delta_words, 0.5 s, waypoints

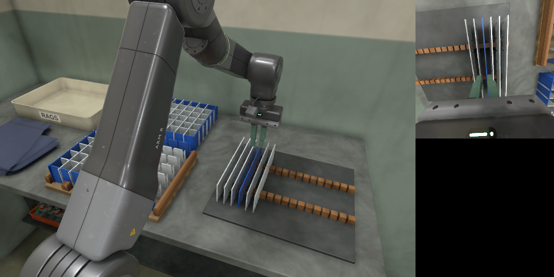R 146 478 681, -1 100 0, -92 -1 39, 12. Base. Camera 630, 0 56 83, 100 0 0

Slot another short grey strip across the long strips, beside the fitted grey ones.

R right 42 down 1 near 3 tipaway 0 B500500500
